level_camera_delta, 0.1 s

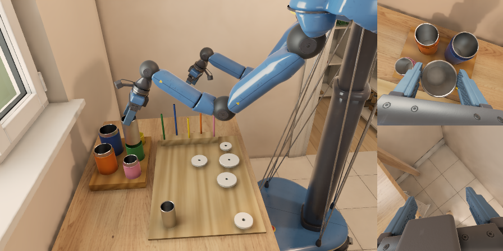R -31 703 1488, -45 87 18, 47 6 88, 94. L -282 589 971, -51 86 -9, -17 0 99, 65. Base. Camera 1587, -3 55 83, 100 5 0

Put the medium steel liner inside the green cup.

R500500500 L501502500500500500490 B500500500
